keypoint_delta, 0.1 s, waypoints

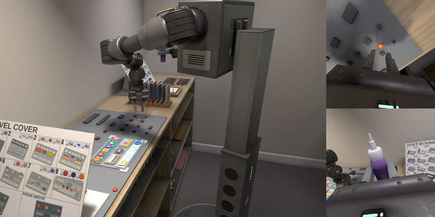R -22 253 1573, -99 14 2, 2 0 100, 32. L -141 532 1280, 1 100 -1, 97 -1 24, 30. Base. Camera 1467, 0 38 93, 100 0 0

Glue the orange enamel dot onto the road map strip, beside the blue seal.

R499499499501500531500500468 L500501502498499503498499502 B500500500
